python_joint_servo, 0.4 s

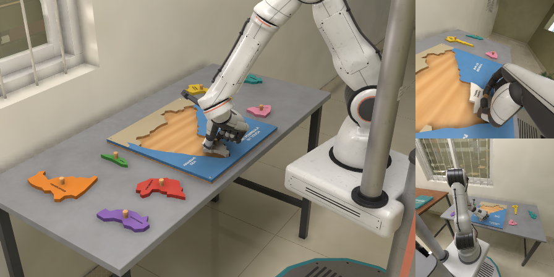R joints -37 24 128 -75 60 157, 511 126 29, 34 3 -94, 13 -99 2, 1, tips 24 50 154, 27 80 157, 9 64 89, -15 61 79, -31 60 72. Torso joints 471. Base. Camera -514 1162 870, 62 -61 -49, -70 -71 -1
arm.servo_j([-0.649, 0.417, 2.230, -1.308, 1.054, 2.748])
arm.gripper.move(0.001)
arm.move_thumb(0.024, 0.050, 0.154)
arm.move_index(0.027, 0.080, 0.157)
arm.move_middle(0.009, 0.064, 0.089)
arm.move_ring(-0.015, 0.061, 0.079)
arm.move_little(-0.031, 0.060, 0.072)
torso.move(0.471)
base.move(0.000, 0.000, 0.000)

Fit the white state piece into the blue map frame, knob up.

arm.servo_j([-0.646, 0.431, 2.239, -1.320, 1.037, 2.776])
arm.gripper.move(0.000)
arm.move_thumb(0.025, 0.057, 0.151)
arm.move_index(0.027, 0.073, 0.153)
arm.move_little(-0.031, 0.059, 0.072)
